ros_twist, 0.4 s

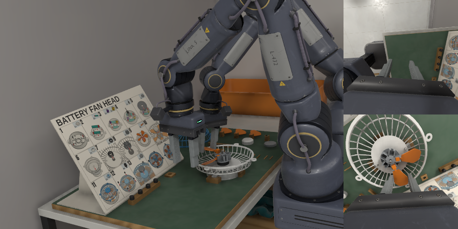R 449 -32 99, 14 7 -99, 38 92 11, 39. L 343 260 184, 0 0 -100, 99 -15 0, 47. Base. Camera -223 1109 590, 55 -79 -27, -83 -54 -11

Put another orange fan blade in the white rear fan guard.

right_twist: {linear: {x: 0.007, y: 0.005, z: -0.012}, angular: {x: 0.13, y: 0.21, z: 0.14}}
right_gripper: {position: 0.001}
left_twist: {linear: {x: 0.000, y: -0.001, z: 0.000}, angular: {x: 0.00, y: 0.00, z: 0.00}}
left_gripper: {position: 0.047}
cmd_vel: {linear: {x: 0.000, y: 0.000}, angular: {z: 0.000}}
